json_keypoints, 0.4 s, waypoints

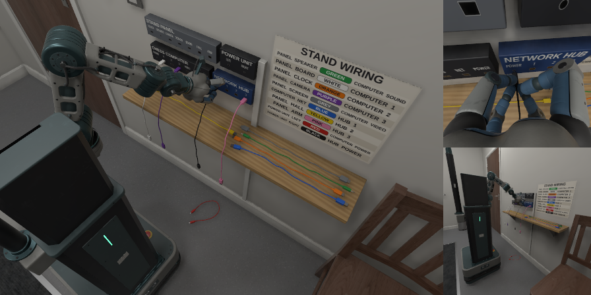R -155 -618 926, -6 -77 -64, -68 50 -54, 7, tips 0 -13 158, 21 0 124, 0 13 160, -16 0 159. Base. Camera -701 50 1693, 36 -49 -80, -80 -60 0
{"arm": {"points": [-148.3, -526.6, 1002.5, -146.0, -625.3, 932.9, -164.5, -611.5, 918.1], "thumb": [0.0, -13.4, 157.9], "index": [20.7, 0.0, 124.4], "middle": [0.0, 13.0, 159.8], "ring": [-16.4, 0.0, 159.5]}, "base": [0.0, 0.0, 0.000]}

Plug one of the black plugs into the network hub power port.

{"arm": {"points": [-147.6, -529.3, 1002.0, -147.7, -626.5, 930.9, -161.3, -616.5, 920.1], "thumb": [0.0, -14.0, 158.1], "index": [20.8, 0.0, 124.5], "middle": [0.0, 6.2, 156.7], "ring": [-11.3, 0.0, 157.4]}}
